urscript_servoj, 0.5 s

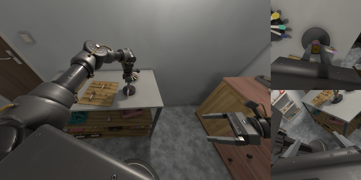R joints 52 65 -38 131 -62 28 -95, 382 -202 247, -6 83 -56, 97 -9 -24, 110. L joints 97 18 -127 55 -63 25 -117, 664 296 81, 0 0 -100, -93 -38 0, 28. Torso joints 752. Camera 127 29 629, 65 25 -72, 36 -93 0
servoj([0.9101, 1.1284, -0.6711, 2.2830, -1.0866, 0.4819, -1.6661]) # right
rq_move(0) # right
servoj([1.6873, 0.3116, -2.2241, 0.9558, -1.1065, 0.4376, -2.0445]) # left
rq_move(190) # left
set_torso([0.752])

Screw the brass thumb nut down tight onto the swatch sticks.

servoj([0.9080, 1.1269, -0.6731, 2.2806, -1.0871, 0.4797, -1.6700]) # right
servoj([1.6933, 0.3056, -2.2499, 0.9579, -1.0882, 0.4529, -2.4209]) # left
rq_move(155) # left
set_torso([0.753])
